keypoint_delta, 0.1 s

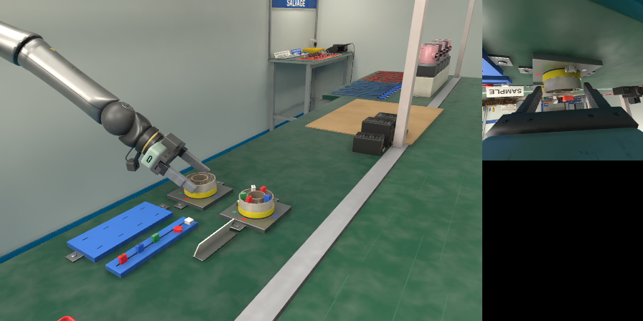R -105 343 744, 78 60 -17, 22 -1 98, 83. Base. Camera 386, -1 37 93, 100 1 0

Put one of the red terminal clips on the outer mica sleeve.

R500481500498503499501501498 B500500500
